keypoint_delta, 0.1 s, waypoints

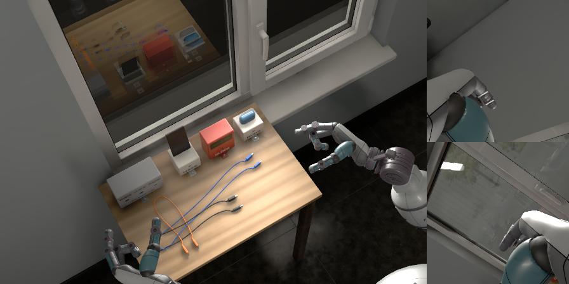R 164 1538 780, -96 0 -26, -26 -1 96, 69, tips 22 -5 154, 22 113 155, 8 55 93. L -281 1348 478, -15 6 99, 97 -20 15, 69, tips 22 5 154, 22 -113 155, 8 -55 93. Base. Camera 1946, -6 88 46, 100 7 0

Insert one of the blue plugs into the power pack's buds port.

R491485534513513490505525459t500510499i500490500m500500501 L497513546457524500486510486t500490500i500511500m500500500 B500500500
